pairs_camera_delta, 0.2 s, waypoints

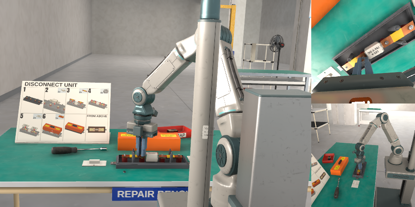R -56 191 1353, -5 98 18, 91 11 -40, 9. Base. Camera 1339, 4 -98 -18

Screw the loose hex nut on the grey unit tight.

position x=-1 y=+0 z=+3 rotation rx=-0.5 ry=+17.5 rz=+2.7 grip=-8 | base forward=+0 left=+0 turn_left=-0.1
